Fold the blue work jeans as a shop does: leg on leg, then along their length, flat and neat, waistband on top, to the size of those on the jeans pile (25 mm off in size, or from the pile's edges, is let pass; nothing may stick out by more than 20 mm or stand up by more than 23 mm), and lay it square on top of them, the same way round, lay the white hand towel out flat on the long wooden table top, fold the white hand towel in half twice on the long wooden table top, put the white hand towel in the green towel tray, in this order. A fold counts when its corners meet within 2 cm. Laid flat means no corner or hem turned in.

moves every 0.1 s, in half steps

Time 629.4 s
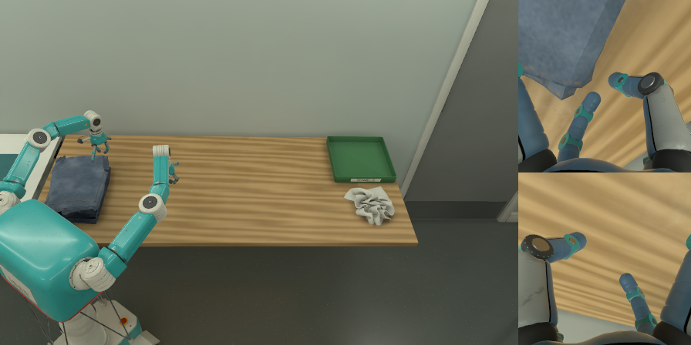C545 R405872603499598517407493535050t500468623i596500609m500532623r404500608e408828522 L308888665500600500403500522016t500514623i596500608m500485623r407500612e266821607

L496470504
L496468502
L496470500
L496472498
L496478498
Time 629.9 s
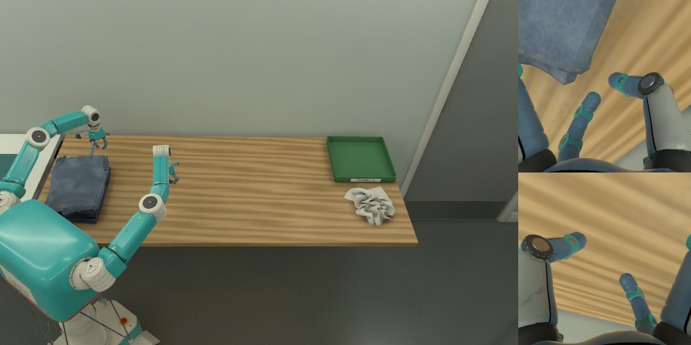C545 R405872603499598517407493535050t500468623i596500609m500532623r404500608e408828522 L308880666500600500403500522016t500514623i596500608m500485623r407500612e267819607

L498486498
hold
hold
hold
hold
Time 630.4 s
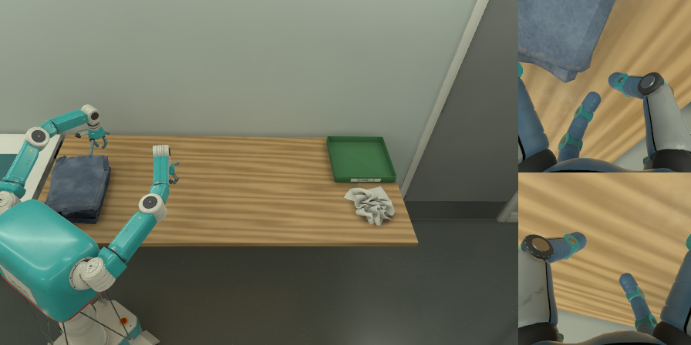C545 R405872603499598517407493535050t500468623i596500609m500532623r404500608e408828522 L307879666500600500403500522016t500514623i596500608m500485623r407500612e267818607

hold
hold
hold
R501496494500496498500t500503499m500496499 L499494494t500508500m500492500
R505494489498490498500t500508498i498500502m500488497r502500502 L501488490t500515500m500486500
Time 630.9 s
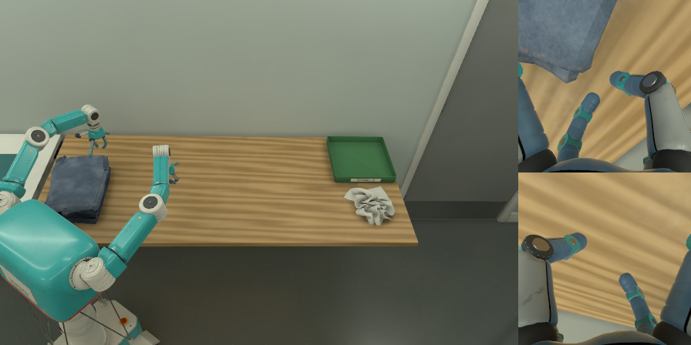C545 R405872602500599517406494533047t500470623i596500609m500530623r404500608e408828521 L308879666500600500403500523023t500519623i596500608m500482623r407500612e266818607

R512494483496484496500t500503499i501500500m500495499r501500500 L501482486500498498500m500487500
R518492476496478496500t500508498i497500503m500489497r502500502 L502478482
R521492470495472494500t500497501i501500499m500505501r499500499 L503472476500496500500
R523490467493468493500i501500499r497500497 L507468469500496500500
R523490467493466491500m500507502r497500498 L509470467500496500500
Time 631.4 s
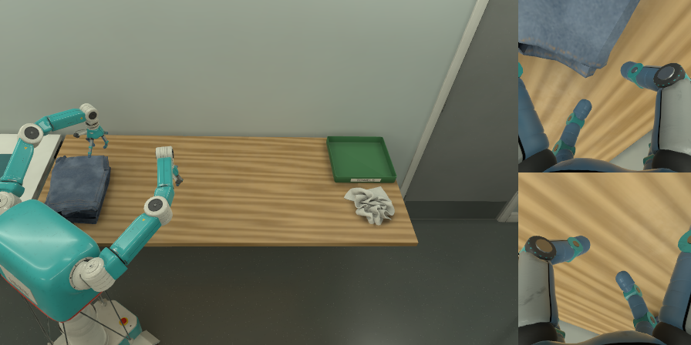C545 R411870596501599512400500510042t500472623i595500610m500527622r405500610e414827518 L309873660500600500402500520044t500529623i596500608m500471623r407500612e263812605

R519490470493464493500 L509474467500496500500e493468487
R517492472491464493500 L512478463498496500500
R515492474491466493500 L514482460498496500500
R512492477495470494500 L514490460500496500500
R510494479496474498500 L514494458500496500500
